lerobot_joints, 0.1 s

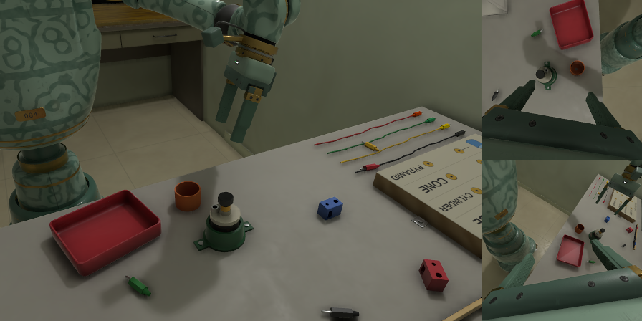R joints 68 36 -43 103 -106 108 -110, 435 -83 294, -19 72 -66, 72 56 40, 110. L joints 66 48 -42 85 -137 123 -120, 530 299 194, 5 -36 -93, -96 26 -15, 98. Torso joints 366. Base. Camera 1016 7 484, -70 46 -54, 52 85 5
{"right_j1.pos": 67.8, "right_j2.pos": 36.4, "right_j3.pos": -42.5, "right_j4.pos": 102.6, "right_j5.pos": -105.9, "right_j6.pos": 107.7, "right_j7.pos": -109.8, "right_grip.pos": 100, "left_j1.pos": 65.6, "left_j2.pos": 48.0, "left_j3.pos": -42.4, "left_j4.pos": 84.6, "left_j5.pos": -137.4, "left_j6.pos": 122.7, "left_j7.pos": -120.3, "left_grip.pos": 89, "t1.pos": 366.4, "forward.pos": 0.0, "left.pos": 0.0, "turn_left.pos": 0.0}

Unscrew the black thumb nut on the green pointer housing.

{"right_j1.pos": 67.8, "right_j2.pos": 36.4, "right_j3.pos": -42.5, "right_j4.pos": 102.6, "right_j5.pos": -105.8, "right_j6.pos": 107.7, "right_j7.pos": -109.8, "right_grip.pos": 100, "left_j1.pos": 72.2, "left_j2.pos": 43.5, "left_j3.pos": -50.9, "left_j4.pos": 79.1, "left_j5.pos": -141.3, "left_j6.pos": 123.9, "left_j7.pos": -126.8, "left_grip.pos": 87, "t1.pos": 366.4, "forward.pos": -0.1, "left.pos": -0.1, "turn_left.pos": 0.0}
